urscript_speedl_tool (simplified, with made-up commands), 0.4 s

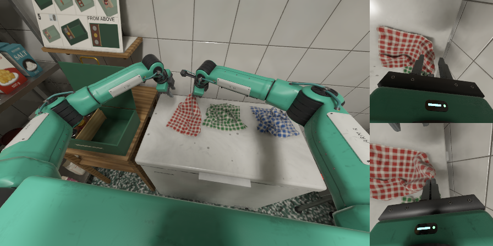R 52 509 607, -19 90 39, 13 -37 92, 2. L -70 488 602, 30 90 32, 17 -38 91, 38. Base. Head 9 52. Camera 653, 0 79 62, 100 0 0

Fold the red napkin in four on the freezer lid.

right: speedl(in_tool([-0.001, -0.001, -0.004, 0.18, 0.00, 0.05]), a=5)
right: rq_move(247)
left: speedl(in_tool([-0.023, -0.076, -0.007, 0.10, 0.08, 0.53]), a=5)
left: rq_move(168)
set_base([0.000, 0.000, 0.000])
set_head([0.00, 0.00])
